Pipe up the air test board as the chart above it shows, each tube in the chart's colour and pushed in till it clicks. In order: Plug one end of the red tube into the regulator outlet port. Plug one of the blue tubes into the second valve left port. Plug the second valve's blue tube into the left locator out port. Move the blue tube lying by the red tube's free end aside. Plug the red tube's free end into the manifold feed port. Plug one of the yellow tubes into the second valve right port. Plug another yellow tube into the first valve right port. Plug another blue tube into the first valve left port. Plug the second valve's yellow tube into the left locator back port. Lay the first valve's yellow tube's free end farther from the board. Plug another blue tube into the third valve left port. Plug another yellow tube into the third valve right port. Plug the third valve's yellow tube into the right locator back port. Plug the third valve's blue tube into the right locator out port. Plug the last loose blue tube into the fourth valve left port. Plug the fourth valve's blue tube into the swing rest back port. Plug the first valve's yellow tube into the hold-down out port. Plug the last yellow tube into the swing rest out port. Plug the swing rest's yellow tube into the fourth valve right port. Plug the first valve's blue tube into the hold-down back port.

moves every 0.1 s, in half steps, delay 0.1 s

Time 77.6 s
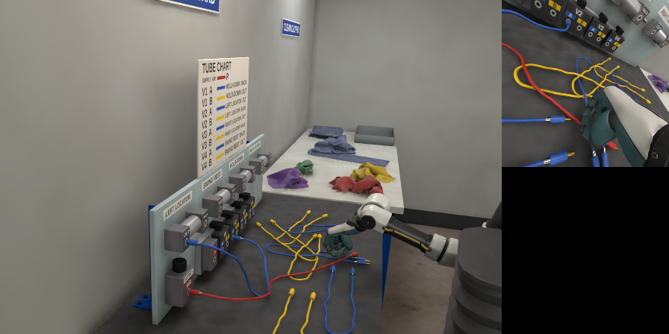C515 R573663572495600495428500569000t517541607i520553609m506543574r490540565l479539559e657631513

Rt501503498m500500497r500501498l500500498
R500496504500492500500t501503498i500497498r500500497
R500496515500480500500m500500497r500500497l500500498
R498496528500468500500m500500498r500501497l500501498
R500498535500458500500m500500498r500501498
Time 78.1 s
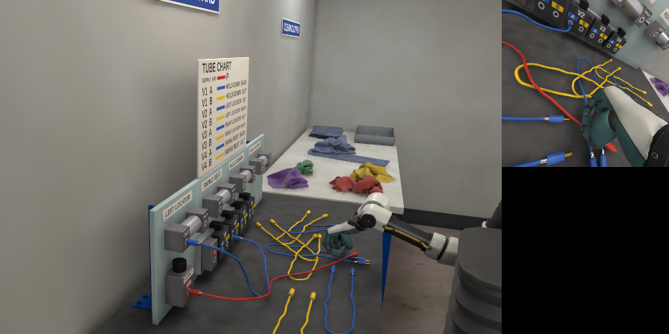C515 R573663574496600495422500563000t517541607i519552608m506544570r490540562l479539556e659631519

R500500539500452500500
R500504539499452502500i501498498m500500499
R499512532499458502500t501502498
R500518524499468502500
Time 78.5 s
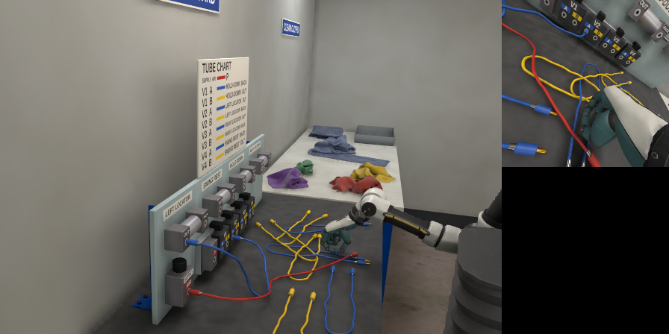C515 R573665583498600494405500533000t517542607i520553608m506544568r490541561l478540555e661627533

R500518515500480500500t500502498i500498499
R501516507
R500510500t500499499i500501500m500500501
R499504497500500500500t500493500i499507500m500500503r500500502l500500502
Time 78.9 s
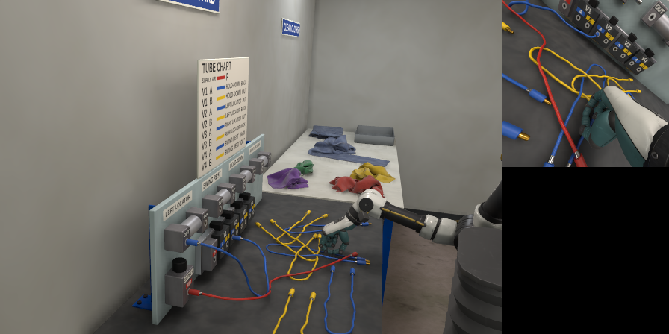C515 R573668585499600493403500524000t517541606i520553608m506544568r490541561l478540555e661625536

Rt500487501i499513500m500500505r500499505l501498503
R501496498t500488501i498512501m500500505l500499504
Rr500500502
R501494498t500498500i499502500r500500501l500500501
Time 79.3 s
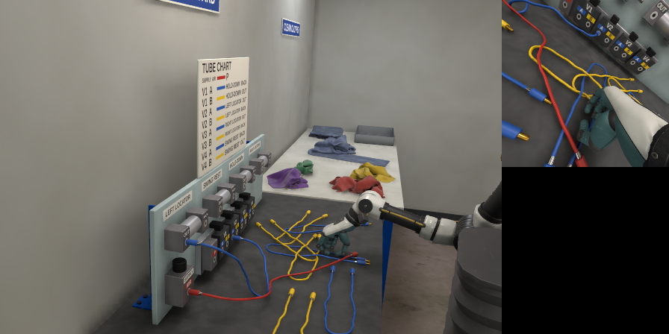C515 R573669585499600493403500524010t517529607i518565608m506543574r490540565l479539559e661625536

hold
R501492498
R501488498i500499500
R502478496
